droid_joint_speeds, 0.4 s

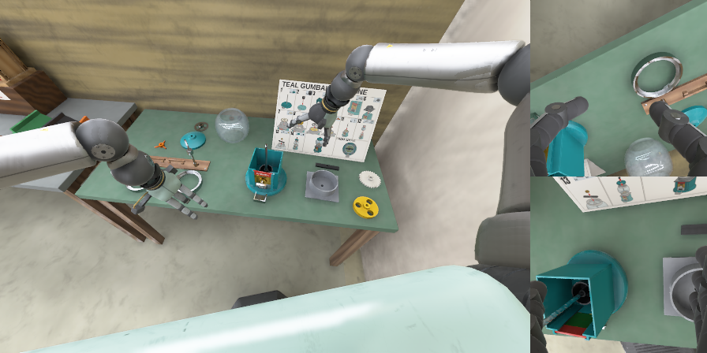R joints 109 43 -124 85 -50 10 -111, 677 -276 229, 31 18 -93, -35 -89 -29, 126, tips 0 -76 144, 23 74 147, 0 74 147, -23 75 146. L joints 92 50 -100 122 -74 -22 24, 513 210 188, 34 -2 -94, 68 70 23, 55, tips 0 38 145, 23 -103 129, 0 -35 146, -23 -102 129. Torso joints 728. Base. Camera 126 -12 728, 59 -10 -80, -17 -99 0

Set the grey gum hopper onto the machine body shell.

[0.00, 0.00, 0.00, 0.00, 0.00, 0.00, 0.00, 0.00, 0.000, 0.000, 0.000, 0.000, 0.000, 0.000, 0.000, 0.000, 0.000, 0.000, 0.000, 0.000, 0.00, 0.00, 0.00, 0.00, 0.00, 0.00, 0.00, 0.56, 0.000, 0.000, 0.000, 0.000, 0.000, 0.000, 0.000, 0.000, 0.000, 0.000, 0.000, 0.000, 0.000, 0.060, 0.181, -0.510]
